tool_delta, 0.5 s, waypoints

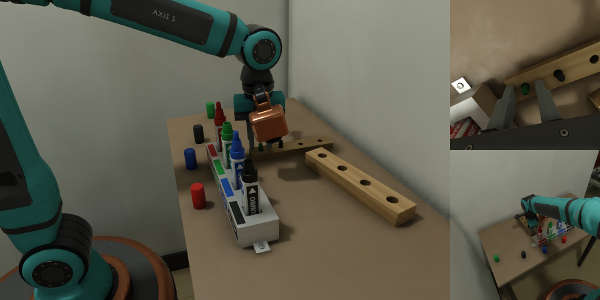R 51 367 666, 0 100 0, 100 0 -2, 30. Camera 402, -4 49 87, 100 9 0

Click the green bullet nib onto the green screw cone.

R501500502500500500470
